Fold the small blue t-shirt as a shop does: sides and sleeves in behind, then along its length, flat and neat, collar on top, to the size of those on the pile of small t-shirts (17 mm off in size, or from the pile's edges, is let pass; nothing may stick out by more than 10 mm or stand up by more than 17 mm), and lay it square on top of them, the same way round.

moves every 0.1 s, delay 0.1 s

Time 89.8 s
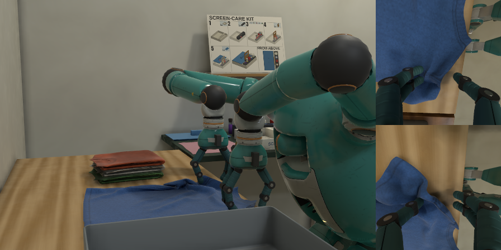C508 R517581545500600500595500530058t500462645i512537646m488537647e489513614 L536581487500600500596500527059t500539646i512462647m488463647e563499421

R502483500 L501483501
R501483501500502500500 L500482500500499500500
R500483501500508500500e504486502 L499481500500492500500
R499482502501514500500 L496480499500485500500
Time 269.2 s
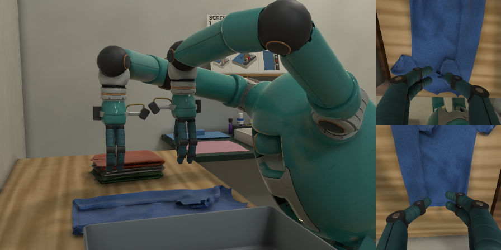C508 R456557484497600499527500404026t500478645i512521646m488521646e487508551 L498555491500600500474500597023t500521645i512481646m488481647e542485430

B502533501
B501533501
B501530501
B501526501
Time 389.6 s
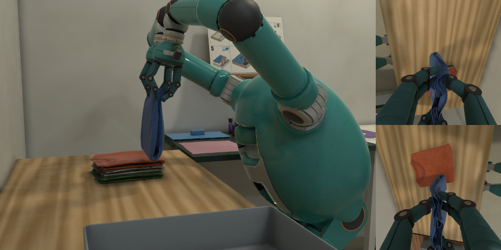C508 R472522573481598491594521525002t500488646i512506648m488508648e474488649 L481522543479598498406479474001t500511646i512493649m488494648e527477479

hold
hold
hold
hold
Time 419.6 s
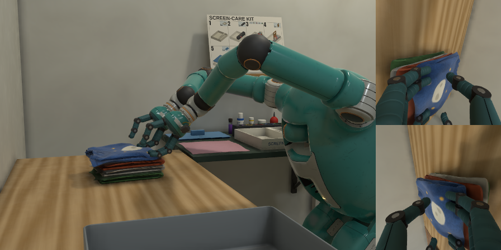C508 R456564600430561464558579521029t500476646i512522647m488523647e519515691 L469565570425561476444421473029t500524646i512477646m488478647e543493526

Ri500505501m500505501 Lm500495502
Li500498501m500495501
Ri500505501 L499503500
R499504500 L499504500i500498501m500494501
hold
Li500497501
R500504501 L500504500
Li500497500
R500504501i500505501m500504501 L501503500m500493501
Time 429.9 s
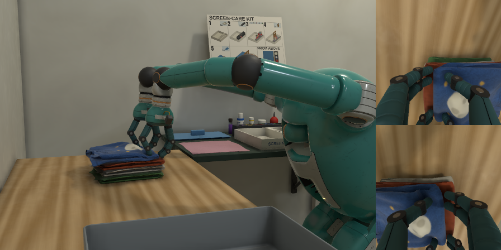C508 R460569601490599492592512538018t500482644i512517646m488516646e509510666 L474570573487599499408488462019t500519645i512483646m488483646e539506526

R498502500499500502500t500502501i500496501m500497501 L498503499499500502500t500497501i500504501m500503501
R498502500499500502500t500503501i500495500m500496500 L498503499499500502500t500496500i500504500m500504500
R497503499499500503500t500504501i500495500m500495500 L498503499498500503500t500496500i500505500m500505500
R497503499498500504500t500504500i500494500m500494500 L497503499498500504500t500496501i500506500m500505500
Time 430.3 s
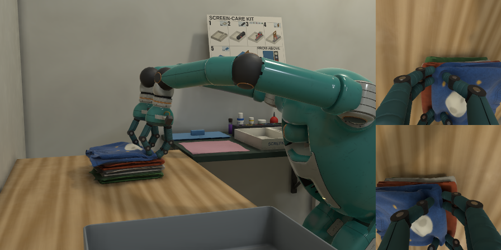C508 R459569601486598490591517538011t500485645i512513647m488513647e510510668 L473570573483598497409483462011t500515645i512487647m488486647e539505526

R497503499498500505500t500505500i500495500m500495500 L497503499498500505500t500496500m500505500
R497503499498500506500t500505500i500494500m500495500e503496507 L498503499498500506500t500496500i500507499m500506500
R498503500498500504500t500505500i500494499m500494499 L498503499498500504500t500495500i500508499m500506499
Rt500505500i500493499m500494499 Lt500499500m500507499
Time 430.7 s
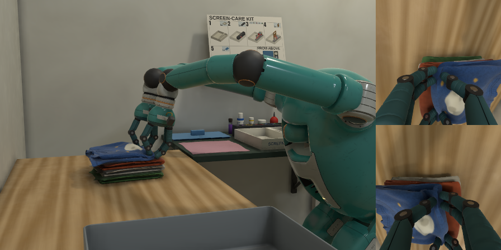C508 R459569600478597487590525537003t500489646i512509648m488510647e511509671 L473570573476597494411475462004t500512646i512491648m488490647e540503525

Rt500501499i500492499m500493499 Lt500501500i500508499m500507499
Rt500503499i500497499m500498499 Li500508498m500507499
R498503500t500510496i500492496m500493497 Lm500508499
R498502500t500516493i500488494m500489495 L499501498t500495498m500504498
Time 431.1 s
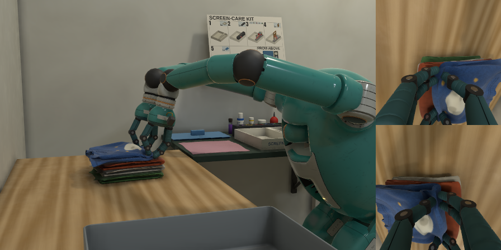C508 R458569600478597487590525537002t500489646i512507648m488509647e511509671 L473570573475597494411475462003t500514646i512495648m488494648e540503525

R499500500t500519491i500485493m500485494 L499500498t500489496i500509496m500508496
R499499500m500485493 L498499498t500483492i500513493m500512493
L499499499t500482492i500515493m500513494
Li500514493m500513494
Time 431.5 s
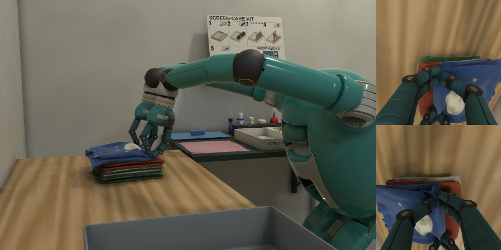C508 R458569600479597487590525537000t500491646i512506647m488508647e511509671 L472569573476597494411475462000t500512645i512497647m488496646e540503525

hold
hold
R501500501 L500501500
R502500501 L502501501
R503500502 L503500501
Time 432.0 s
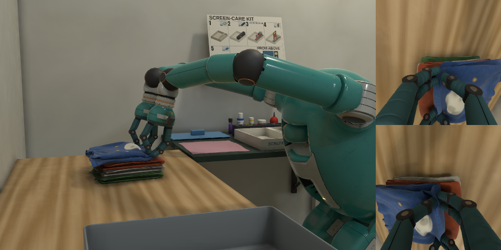C508 R459569601479597487590525537000t500491646i512506647m488508647e511508671 L473569573476597494411475462000t500511645i512496647m488496647e540502525

R503500502 L503500501
R504500502 L503500502
R504500502 L503500502e501496501
R504500502 L504500502e501495501
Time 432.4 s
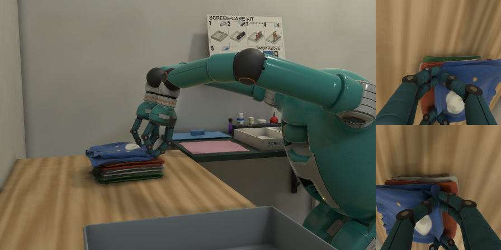C508 R460568601478597487590525537000t500491646i512506647m488508647e512508673 L474569573476597494411475462000t500511645i512496647m488496647e540501525

R503500502 L504500502
R503501502 L503500502
R504500502 L503500502
R504500502 L503500502
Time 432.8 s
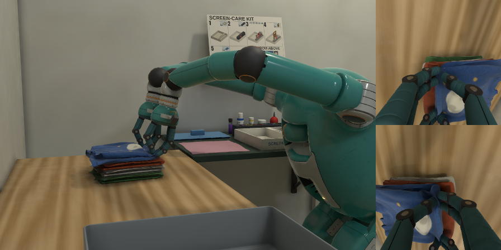C508 R462568602479597487590525537000t500491646i512506647m488508647e512508674 L476569574476597494411475462000t500511645i512496647m488496647e540500524

R504500502 L503500501
R504500501 L503499501
R503500501 L503499501
R502499501 L502500501
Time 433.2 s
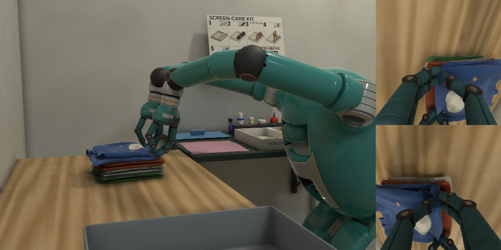C508 R463568603479597487590525537000t500491646i512506647m488508647e513507675 L477568575476597494411475462000t500511645i512496647m488496647e541500524

R501500501
hold
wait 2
R501500501 L501500501
R503500501 L503500501
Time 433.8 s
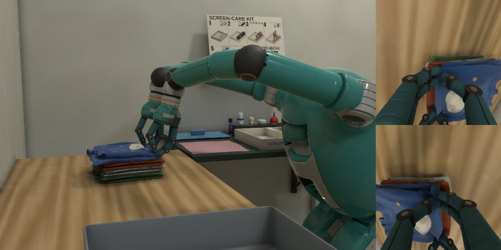C508 R464568603479597487590525537000t500491646i512506647m488508647e513507676 L477569575476597494411475462000t500511645i512496647m488496647e541500524

R503499502 L503500502
R503499502 L503499501
R503499501 L503499501
R504500501 L503500501
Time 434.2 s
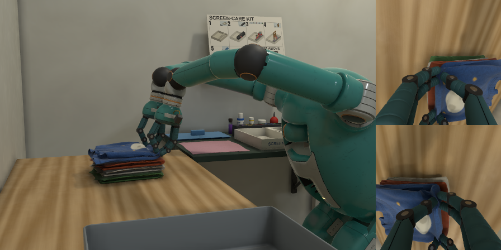C508 R465568604479597487590525537000t500491646i512506647m488508647e513507677 L478568575476597494411475462000t500511645i512496647m488496647e541499524

R504500501 L503500502
R503500502 L503499502
R503499502 L503499501
R503499502 L503500501
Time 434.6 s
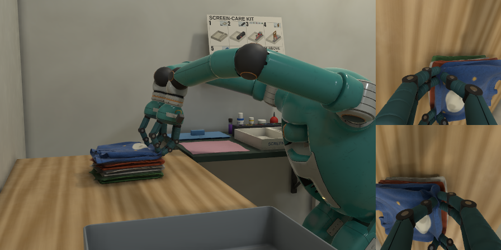C508 R466568604479597487590525537000t500491646i512506647m488508647e514507678 L480568576476597494411475462000t500511645i512496647m488496647e541498524

hold
hold
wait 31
R501500500 L502500501
R503500501 L503500501
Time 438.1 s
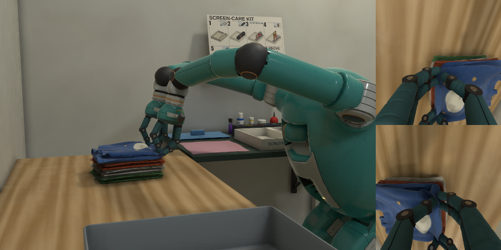C508 R467568604479597487590525537000t500491646i512506647m488508647e514507678 L480568576476597494411475462000t500511645i512496647m488496647e541498524

R503500502 L503500501
R503500501 L503500501
R502500501 L503499501
L502499501
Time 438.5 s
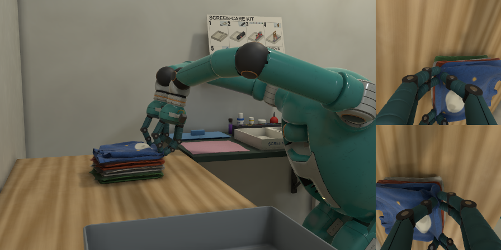C508 R468568605479597487590525537000t500491646i512506647m488508647e514507679 L482568577476597494411475462000t500511645i512496647m488496647e542498523

R501500501
L501500501
hold
R500499500
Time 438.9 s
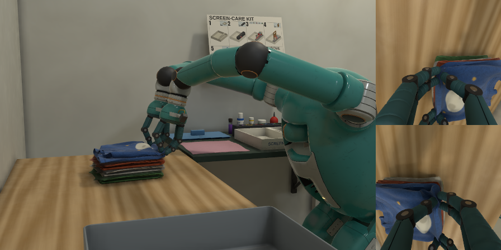C508 R468568605479597487590525537000t500491646i512506647m488508647e515507680 L482568577476597494411475462000t500511645i512496647m488496647e542498523

L500499500
R499498499
L498499499
R498499499 L497499499
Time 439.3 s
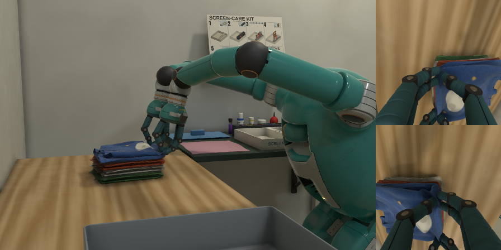C508 R468567605479597487590525537000t500491646i512506647m488508647e514507679 L482568577476597494411475462000t500511645i512496647m488496647e542497523

R497500499 L497499499
R496499499 L497499498
R496499498 L496499498
R496500498 L495500498
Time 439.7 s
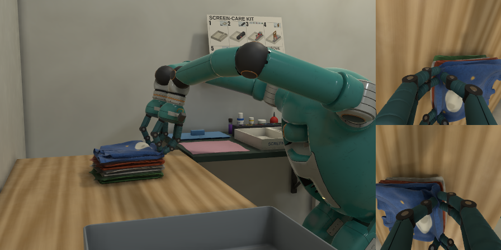C508 R467567604479597487590525537000t500491646i512506647m488508647e514507678 L480567576476597494411475462000t500511645i512496647m488496647e541498523

R495500498 L495500498
R494500498 L494500497
R493500497 L493500497
R493500497 L493500497
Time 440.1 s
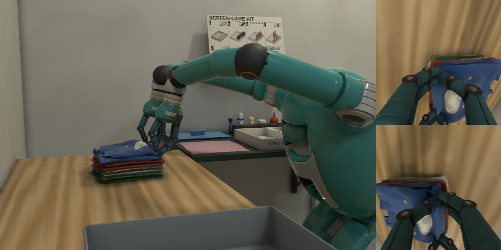C508 R464567603479597487590525537000t500491646i512506647m488508647e513507676 L478567575476597494411475462000t500511645i512496647m488496646e541499524

hold
hold
R499500500
hold
Ri500487493m500487494 Lt500484492i500513493m500511494
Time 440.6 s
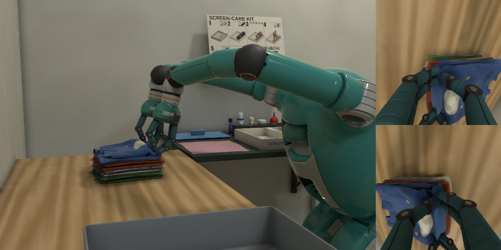C508 R463566603479597487590525537000t500491646i512506647m488508647e513507675 L477567575476597494411475462000t500511645i512496647m488496646e541499524

Rt500507495i500496496m500496497 Lt500493496i500504496m500502497
Rt500489499i500513499m500512499 Lt500510499i500485499m500484500
Rt500477500i500525500m500523500 Lt500522501i500473500m500475501
Rt500475501i500526501m500525501 Lt500524501i500472501m500473501
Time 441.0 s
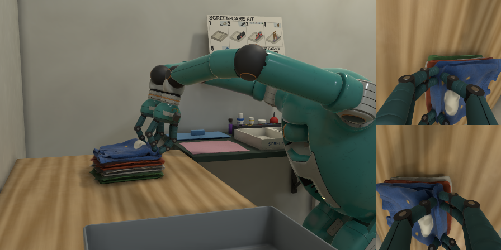C508 R463567603479597487590525537019t500481645i512517646m488518646e513507675 L477567575476597494411475462019t500520645i512484646m488484646e541499524

Rt500484500i500517500m500516500 Lt500515500i500482500m500483500
Rt500494500i500507500 Lt500505500
Li500498500m500498500
hold
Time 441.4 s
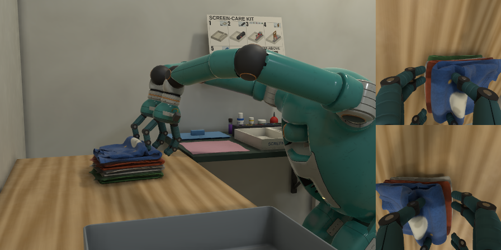C508 R463567603479597487590525537050t500466645i512533647m488533646e513507675 L477567575476597494411475462050t500534645i512467647m488467647e541499524

R501500500
R502501501 L501500500
R502501501 L502501501
R503501501 L503501501
R503500501 L504500501
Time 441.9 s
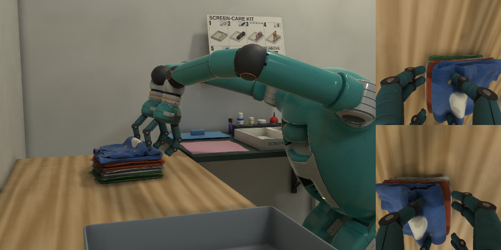C508 R464567603479597487590525537050t500466645i512533647m488533646e513507676 L478567575476597494411475462050t500534645i512467647m488467647e541499524

R503500501 L503499501
R504498501500500501500 L503498502500500501500
R504496502500500502500 L503497502
R503493501 L503494501499500501500
